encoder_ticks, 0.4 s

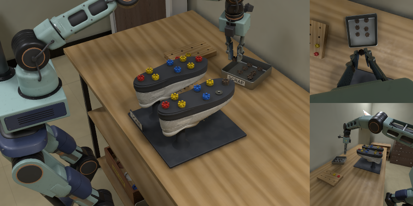R joints -2 65 -35 40 41 76 -60, 743 -82 141, 14 12 -98, 61 -79 -1, 22. Torso joints 341. Base. Camera -14 -1314 1044, 26 74 -62, 93 -37 -6
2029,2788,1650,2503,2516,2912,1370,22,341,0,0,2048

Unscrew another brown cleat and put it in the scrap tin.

1996,2842,1658,2507,2539,2813,1498,0,341,0,0,2048
